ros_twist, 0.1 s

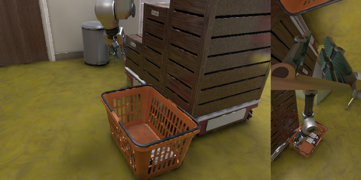R 72 -479 414, -31 35 -88, -60 -79 -10, 30. Camera 979 -853 742, -79 40 -47, 44 90 3

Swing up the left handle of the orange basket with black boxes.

twist: {linear: {x: 0.029, y: 0.012, z: -0.108}, angular: {x: -0.75, y: -0.68, z: -0.94}}
gripper: {position: 0.030}
